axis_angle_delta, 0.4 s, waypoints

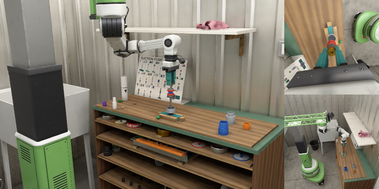R 651 -101 224, 0 1 -100, -100 -4 0, 26. Base. Camera -674 -1124 607, 70 66 -26, 68 -73 -3

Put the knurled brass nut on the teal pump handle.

position: 0.0 0.0 -1.4; rotation: -0.71 -0.18 -0.68 0.4; gripper: 0.0
base: 0.0 -0.1 0.0
